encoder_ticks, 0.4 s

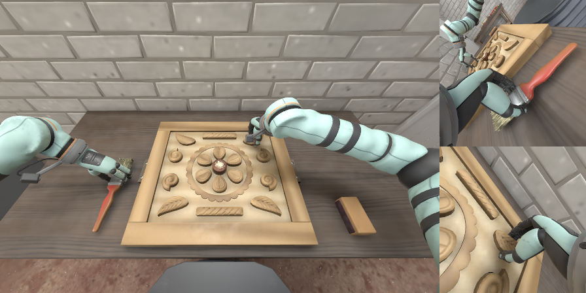R joints 70 53 -55 114 73 -95 91, 542 -118 35, 0 0 -100, 99 17 0, 32, tips 13 15 105, 17 58 106, 3 60 106. L joints 23 79 -12 114 138 -89 -36, 395 300 24, 0 0 -100, 4 100 0, 35, tips 13 -13 104, 17 -60 105, 3 -60 105. Torso joints 182. Base. Head 0 40. Camera 183 1 452, 62 0 -79, 0 -100 0
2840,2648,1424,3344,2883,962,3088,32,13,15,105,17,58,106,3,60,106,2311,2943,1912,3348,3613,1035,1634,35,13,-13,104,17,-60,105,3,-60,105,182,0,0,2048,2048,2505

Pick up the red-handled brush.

2850,2656,1430,3349,2903,953,3091,40,13,10,105,17,65,106,3,66,106,2474,2974,1841,3388,3695,1001,1791,20,14,-25,103,17,-53,103,4,-56,104,182,0,0,2048,2048,2505
